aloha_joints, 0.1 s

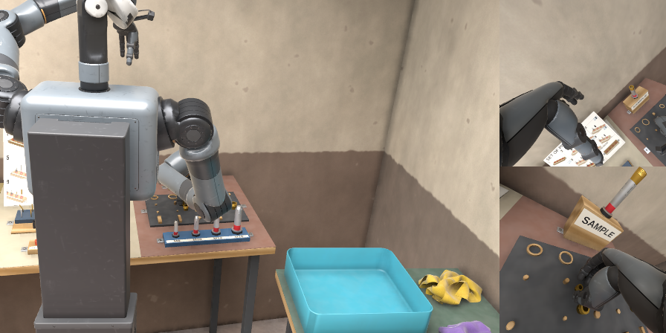R joints 15 18 -28 81 -7 -62 55, 613 -209 27, 0 0 -100, 95 -32 0, 21, tips 17 28 124, 25 65 124, 6 65 124, -13 40 67. L joints 108 43 -68 72 -101 87 -128, 610 -21 547, 0 0 -100, -100 0 0, 96, tips 17 13 122, 29 -106 123, 6 -107 125, -18 -107 121. Torso joints 817. Camera -1084 -203 875, 92 -13 -38, -11 -99 9
[1.886, 0.753, -1.182, 1.254, -1.765, 1.522, -2.233, 1.00, 0.017, 0.013, 0.122, 0.029, -0.106, 0.123, 0.006, -0.107, 0.125, -0.018, -0.107, 0.121, 0.266, 0.309, -0.489, 1.418, -0.119, -1.091, 0.954, 0.21, 0.017, 0.028, 0.124, 0.025, 0.065, 0.124, 0.006, 0.065, 0.124, -0.013, 0.040, 0.067, 0.817]

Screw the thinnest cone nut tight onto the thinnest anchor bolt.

[1.886, 0.753, -1.182, 1.255, -1.765, 1.522, -2.232, 1.00, 0.017, 0.013, 0.122, 0.029, -0.106, 0.123, 0.006, -0.107, 0.125, -0.018, -0.107, 0.121, 0.263, 0.304, -0.493, 1.393, -0.129, -1.064, 0.964, 0.21, 0.017, 0.028, 0.124, 0.025, 0.066, 0.125, 0.006, 0.065, 0.124, -0.013, 0.040, 0.067, 0.817]
